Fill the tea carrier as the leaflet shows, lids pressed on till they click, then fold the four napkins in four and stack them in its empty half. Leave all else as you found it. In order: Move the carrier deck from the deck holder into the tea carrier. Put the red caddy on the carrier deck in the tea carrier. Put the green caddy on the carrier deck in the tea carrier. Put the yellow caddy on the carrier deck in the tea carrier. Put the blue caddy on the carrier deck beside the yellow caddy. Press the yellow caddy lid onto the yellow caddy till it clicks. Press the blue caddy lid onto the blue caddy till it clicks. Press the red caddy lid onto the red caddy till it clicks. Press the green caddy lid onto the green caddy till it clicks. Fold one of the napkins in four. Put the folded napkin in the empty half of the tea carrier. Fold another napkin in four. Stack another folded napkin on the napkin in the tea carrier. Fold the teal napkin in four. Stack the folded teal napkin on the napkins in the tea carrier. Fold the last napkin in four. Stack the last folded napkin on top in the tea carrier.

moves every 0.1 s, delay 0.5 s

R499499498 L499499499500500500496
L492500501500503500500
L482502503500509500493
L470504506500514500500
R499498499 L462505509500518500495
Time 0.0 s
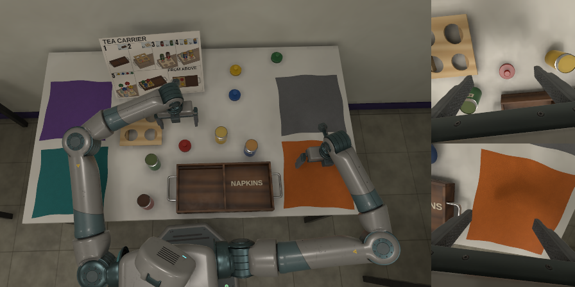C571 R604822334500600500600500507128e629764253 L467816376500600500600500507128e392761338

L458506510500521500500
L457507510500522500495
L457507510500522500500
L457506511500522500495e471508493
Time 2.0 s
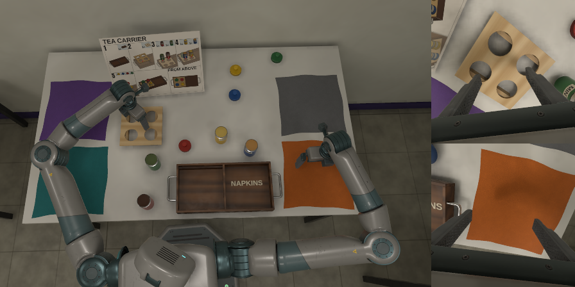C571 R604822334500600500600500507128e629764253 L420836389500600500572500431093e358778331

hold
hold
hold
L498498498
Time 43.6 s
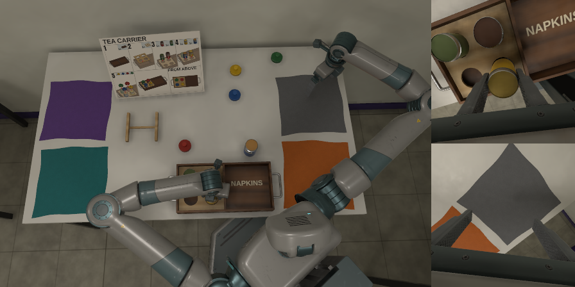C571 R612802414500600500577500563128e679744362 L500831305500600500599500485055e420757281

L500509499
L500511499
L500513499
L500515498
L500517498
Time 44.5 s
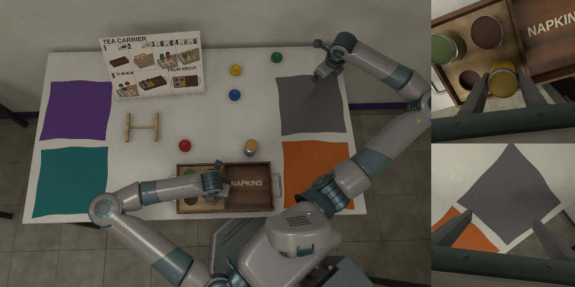C571 R612802414500600500577500563128e679744362 L500836305500600500599500485055e420760281

hold
L500500499500500500513
L500499499
hold
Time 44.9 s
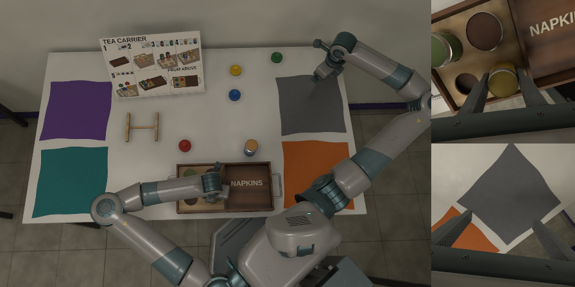C571 R612802414500600500577500563128e679744362 L500841305500600500599500485055e420765282

hold
hold
hold
L500489499
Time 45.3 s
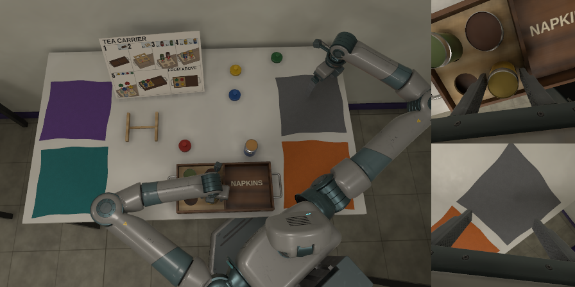C571 R612802414500600500577500563128e679744362 L500841305500600500599500485068e420765282

L500479499
L500466499
L502459501
L509461510
L518468522500500500503
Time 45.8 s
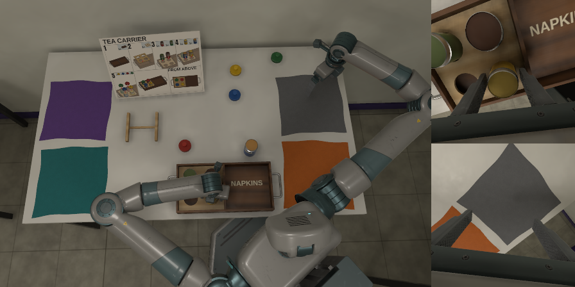C571 R612802413500600500577500563128e679744362 L501841305500600500599500485068e420765282

L528480535
L535490543
L538497547
L539499548501500499504
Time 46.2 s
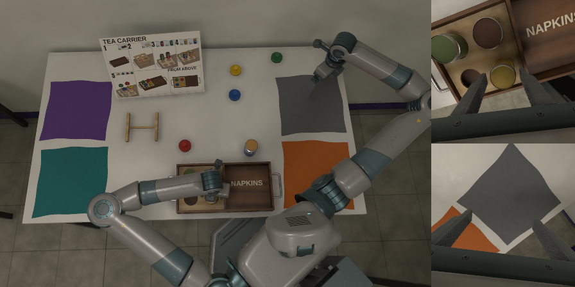C571 R612802413500600500577500563128e679744362 L501830305500600500599500485068e420758281

L539500549
L539500549
L539500549
L539500549501500500503
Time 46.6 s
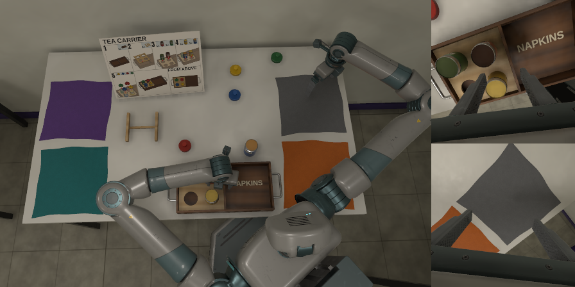C571 R612802414500600500577500563128e679744362 L510824316500600499599500485071e428752289

L540500549
L539501549e549502529
L538503548
L535506544
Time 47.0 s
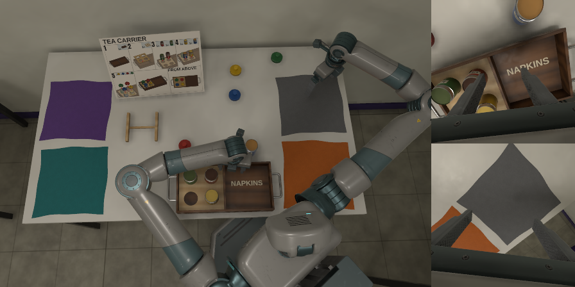C571 R612802413500600500577500563128e679744362 L522824332500600499599500485075e441753302

L525512531
L514517517501500500503
L505515507
hold
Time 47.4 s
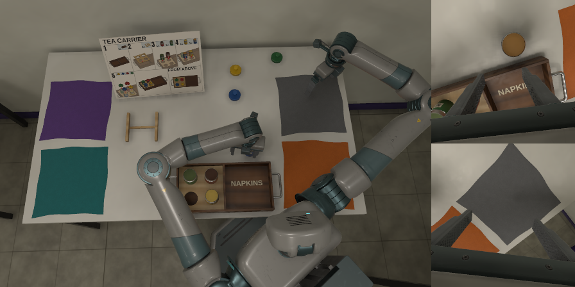C571 R612802414500600500577500563128e679744362 L535825349500600499599500485078e456754312

hold
hold
hold
hold
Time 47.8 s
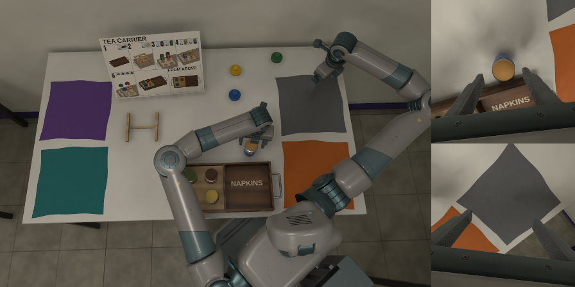C571 R612802414500600500577500563128e679744362 L543829359500600499599500485081e468756318

hold
L500507498501500500497
L500514498
L500523498
L500527499500500500496
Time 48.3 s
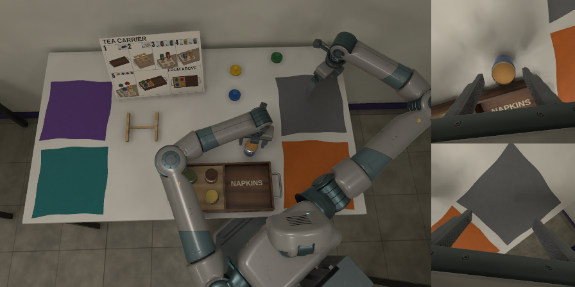C571 R612802414500600500577500563128e679744362 L543830359500600500599500485081e468758319

L501528499
L501525499
L501517499
hold
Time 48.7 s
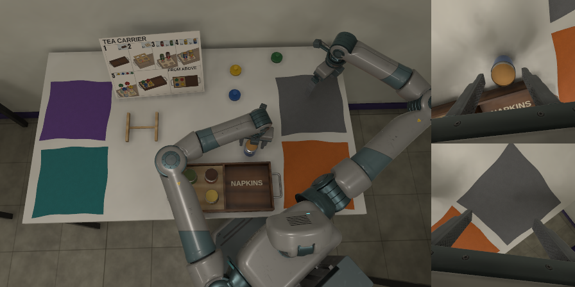C571 R612802413500600500577500563128e679744362 L543833359500600500599500485078e468759319

hold
hold
hold
L500499498500500500493
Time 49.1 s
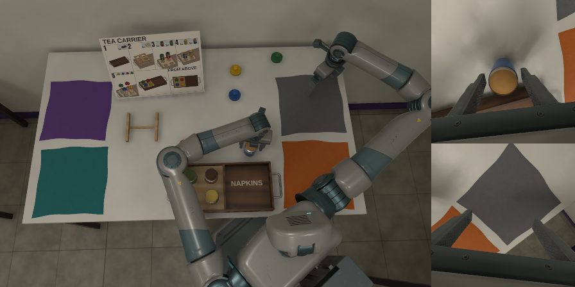C571 R612802414500600500577500563128e679744362 L543842359500600500599500485074e468765319

hold
hold
L499499499500500500493
hold
L499499499500500500493
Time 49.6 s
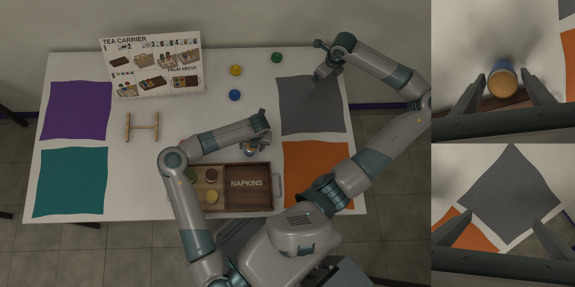C571 R612802413500600500577500563128e679744362 L543843359500600500599500485074e469766320

hold
L500499498501500500493
hold
hold
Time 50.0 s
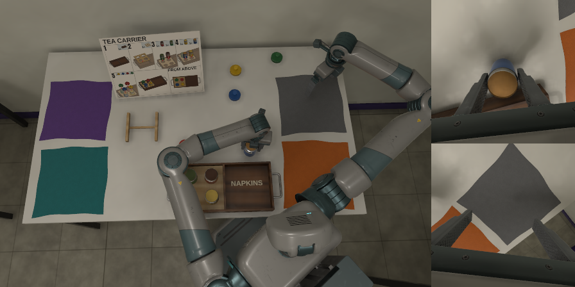C571 R612802414500600500577500563128e679744362 L543843359500600500599500485060e469766320

L500499499500500500504
hold
hold
hold
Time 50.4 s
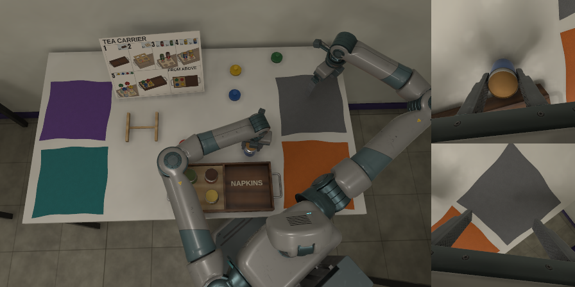C571 R612802414500600500577500563128e679744362 L543843359500600500599500485055e468766320

hold
hold
L500489499e502490500
L500477499e501483499
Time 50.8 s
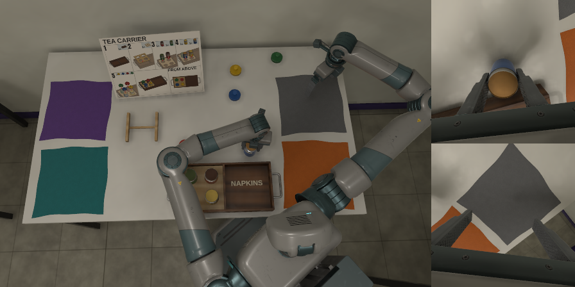C571 R612802414500600500577500563128e679744362 L543843359500600500599500485055e468766320

L500462498
L500452497
L496446495
L491446491
L481452483
L471460474
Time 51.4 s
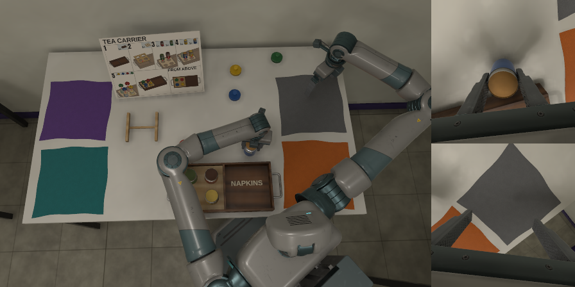C571 R612802414500600500577500563128e679744362 L543841359500600500599500485055e468764319

L462473466
L455483461
L452492458e451494469
L451496457
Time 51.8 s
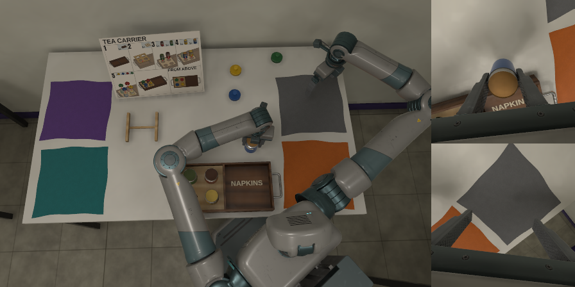C571 R612802414500600500577500563128e679744362 L542825358500600500599500485055e467755318

L451498456
L451499455
L451499455
L450499456
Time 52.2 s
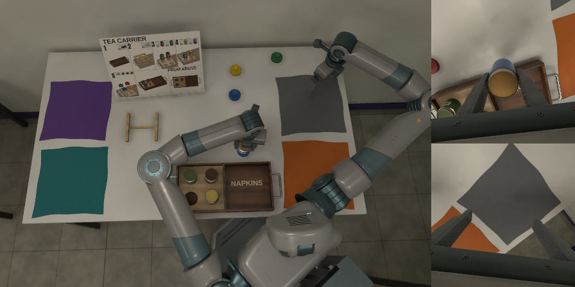C571 R612802413500600500577500563128e679744362 L532815349500600501599500485055e455749311

L450499456
L451499456
L451499456
L451500456
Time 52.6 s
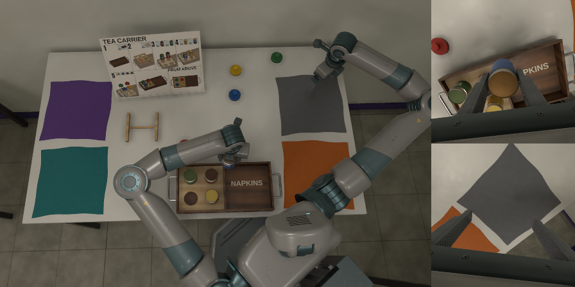C571 R612802414500600500577500563128e679744362 L516815336500600501599500485055e439748299

L451500457
L454502459
L465511468e477512455
L478522479e485516472
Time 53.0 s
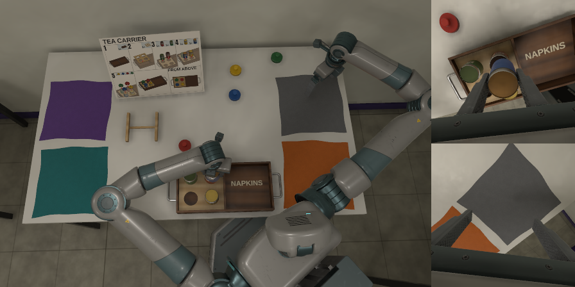C571 R612802414500600500577500563128e679744362 L500814323500600501599500485055e424749284

L490530489
L496533495
L499532498
L499528498
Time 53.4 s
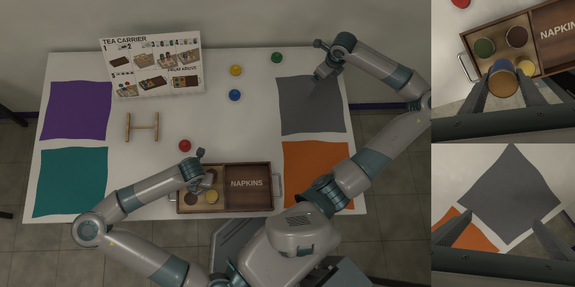C571 R612802413500600500577500563128e679744362 L484815309500600501599500485055e411752265

L500519498
L500510498
hold
hold
